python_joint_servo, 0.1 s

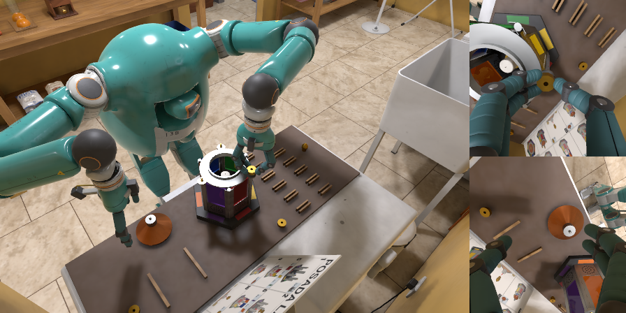R joints 73 84 -27 117 102 -109 -96, 410 -313 163, 0 0 -100, -86 50 0, 96, tips 0 -58 146, 12 56 147, -12 56 147. L joints 126 40 -81 83 -69 90 99, 497 -4 187, 0 -3 -100, 87 48 -1, 14, tips 0 16 145, 12 -15 146, -12 -15 146. Torso joints 429. Base. Camera 847 -362 777, -51 44 -74, 65 76 0
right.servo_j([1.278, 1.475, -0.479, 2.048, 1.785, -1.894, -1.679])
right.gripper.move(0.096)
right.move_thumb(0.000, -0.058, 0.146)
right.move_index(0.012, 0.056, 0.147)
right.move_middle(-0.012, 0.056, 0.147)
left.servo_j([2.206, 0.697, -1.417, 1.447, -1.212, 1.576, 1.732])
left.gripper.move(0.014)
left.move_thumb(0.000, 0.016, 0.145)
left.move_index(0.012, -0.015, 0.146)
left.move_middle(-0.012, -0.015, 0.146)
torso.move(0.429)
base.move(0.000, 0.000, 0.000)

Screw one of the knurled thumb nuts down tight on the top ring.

right.servo_j([1.283, 1.476, -0.476, 2.048, 1.787, -1.897, -1.678])
right.gripper.move(0.097)
left.servo_j([2.197, 0.689, -1.394, 1.440, -1.227, 1.594, 1.246])
left.gripper.move(0.000)
left.move_thumb(0.000, 0.004, 0.140)
left.move_index(0.012, -0.007, 0.143)
left.move_middle(-0.012, -0.006, 0.143)
torso.move(0.427)
